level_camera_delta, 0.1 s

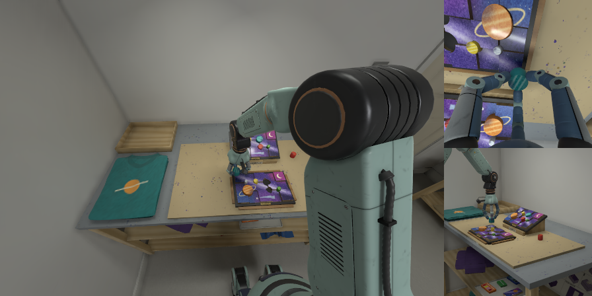R 70 589 401, 0 100 0, -94 -1 33, 32, tips 0 -23 146, 21 12 147, -22 12 146. Base. Camera 678, 0 74 68, 100 0 0

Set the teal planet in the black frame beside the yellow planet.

R558500488500541500485t500503499i495497498m505498499 B500500500
